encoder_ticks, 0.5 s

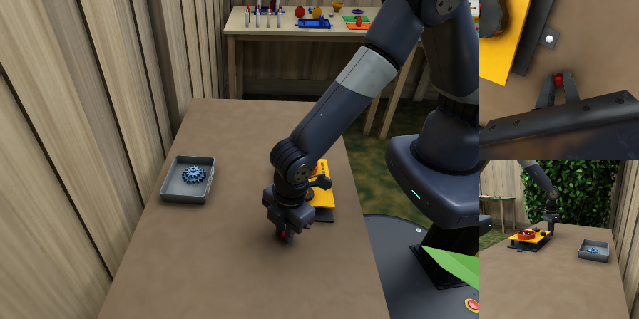R joints -15 52 86 0 42 -16, 514 125 14, 0 0 -100, -52 86 0, 18. Torso joints 449. Base. Camera 671 557 617, -10 -76 -64, -99 14 -2
1873,2645,3027,2048,2523,1869,18,449,0,0,2048

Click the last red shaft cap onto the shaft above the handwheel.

1877,2615,3040,2048,2539,1865,0,449,0,0,2048
